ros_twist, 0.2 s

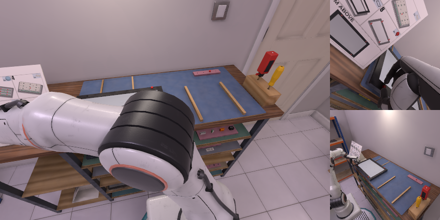R 421 419 47, -1 -34 -94, 99 -14 4, 6, tips 24 47 154, 25 86 157, 9 63 96, -15 58 84, -32 58 76. Base. Head -11 46. Camera 20 142 538, 68 -14 -72, -20 -98 0

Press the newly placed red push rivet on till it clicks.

twist: {linear: {x: 0.000, y: 0.000, z: 0.000}, angular: {x: 0.00, y: 0.00, z: 0.00}}
gripper: {position: 0.008}
thumb: {thumb_x: 0.000, thumb_y: 0.000, thumb_z: 0.000}
index: {index_x: 0.000, index_y: 0.000, index_z: 0.000}
middle: {middle_x: -0.005, middle_y: 0.009, middle_z: 0.008}
ring: {ring_x: 0.000, ring_y: 0.000, ring_z: 0.000}
little: {little_x: -0.002, little_y: -0.004, little_z: 0.015}
cmd_vel: {linear: {x: 0.000, y: 0.000}, angular: {z: 0.00}}
head: {pan: 0.00, tilt: 0.00}
